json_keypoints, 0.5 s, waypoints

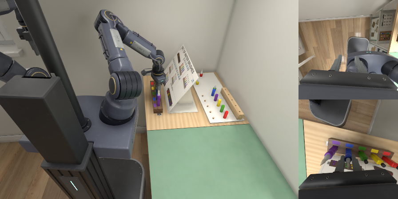R 365 -319 116, 0 0 -100, 90 44 0, 21. L 236 236 422, 0 0 -100, 0 -100 0, 40. Base. Camera -495 -352 806, 74 8 -67, 9 -100 -2
{"right": {"points": [365.7, -319.0, 236.4, 347.0, -328.4, 116.5, 383.8, -310.3, 116.3]}, "left": {"points": [236.4, 236.2, 542.2, 236.0, 205.5, 422.4, 236.0, 265.9, 422.1]}, "base": [0.0, 0.0, 0.000]}

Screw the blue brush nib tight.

{"right": {"points": [364.8, -319.1, 235.8, 340.0, -331.1, 115.7, 390.3, -306.5, 115.9]}, "left": {"points": [236.4, 236.1, 542.2, 235.9, 205.5, 422.3, 235.9, 265.9, 422.1]}, "base": [0.1, 0.0, 0.000]}
